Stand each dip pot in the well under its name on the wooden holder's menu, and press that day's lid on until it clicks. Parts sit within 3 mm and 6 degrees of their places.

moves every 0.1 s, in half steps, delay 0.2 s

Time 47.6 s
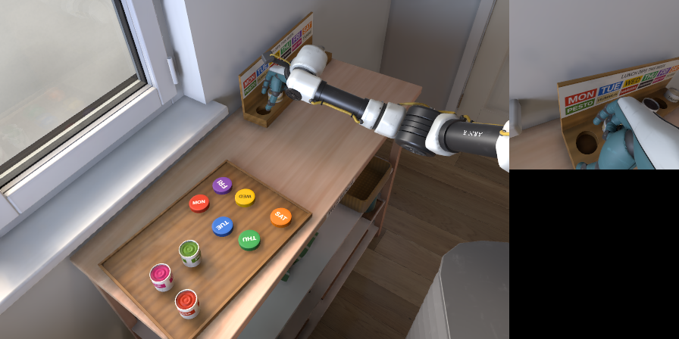C548 R490691489455589492482500598042t515508624i515586626m506544574r490541564l478539558e581667421

R457496403500478500500
R457496403500476500500
R458496404498476501500
R457496406498478501500
R458496404500478500500
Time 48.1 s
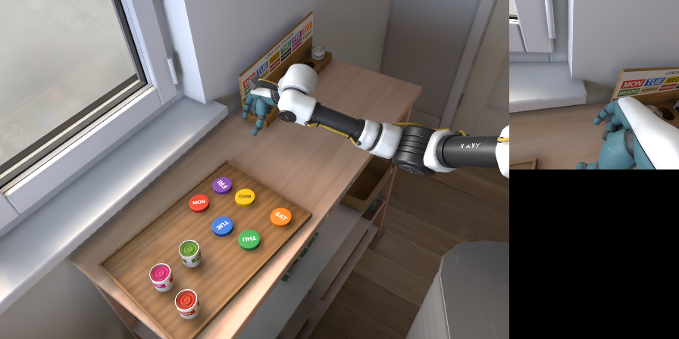C548 R480691465458589484464500593042t515508624i515586626m506544574r490541566l478539559e578674414

R458496404500478500500
R457496403500478500500
R455494404500478500500
R458496404500476500500
R458496404500476500500
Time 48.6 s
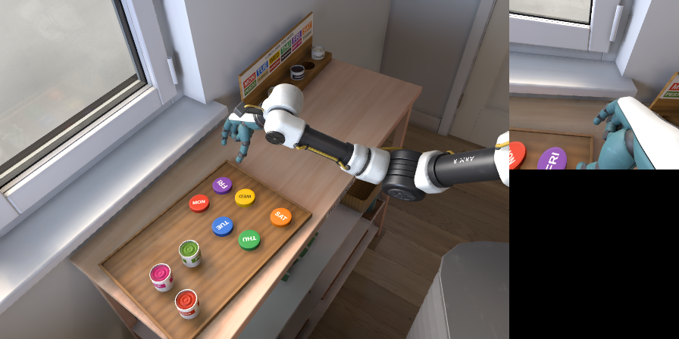C548 R466691437463589475444500583042t515508624i515586626m506544574r490541566l478539559e567680398

R458496404500478500500
R457496403500478500500
R457496406500478500500
R455496404498478501500
R457496403498478501500
